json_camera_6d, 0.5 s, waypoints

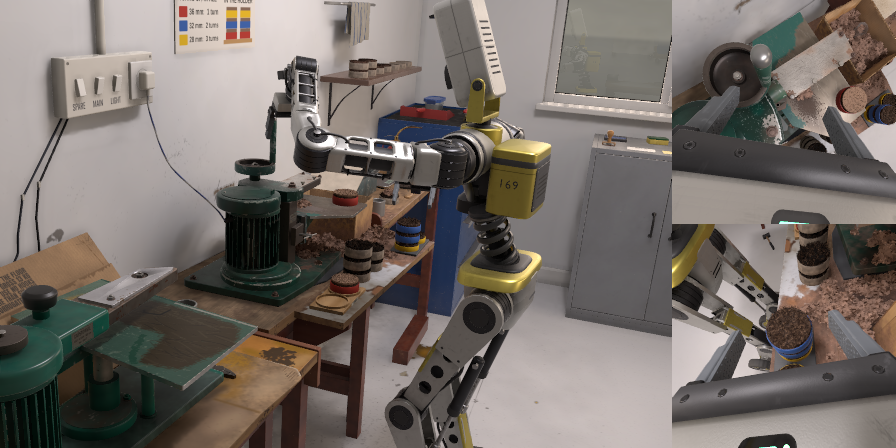R 236 -67 2235, -22 75 -62, -97 -12 20, 100. L -128 -243 1930, -24 67 70, 93 -5 36, 100. Base. Camera 1518, 5 -95 -30
{"right": {"position": [0.236, -0.067, 2.235], "rotation": [-0.072, -0.647, -0.759, -0.973, -0.121, 0.196], "gripper": 0.100}, "left": {"position": [-0.128, -0.243, 1.930], "rotation": [-0.282, -0.740, 0.610, 0.929, -0.054, 0.365], "gripper": 0.100}, "base": [0.000, 0.000, 0.000]}

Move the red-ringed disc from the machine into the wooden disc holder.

{"right": {"position": [0.236, -0.067, 2.236], "rotation": [-0.072, -0.647, -0.759, -0.973, -0.121, 0.196], "gripper": 0.100}, "left": {"position": [-0.033, -0.194, 1.966], "rotation": [-0.154, -0.657, 0.738, 0.977, 0.009, 0.212], "gripper": 0.100}, "base": [0.000, 0.000, -0.001]}
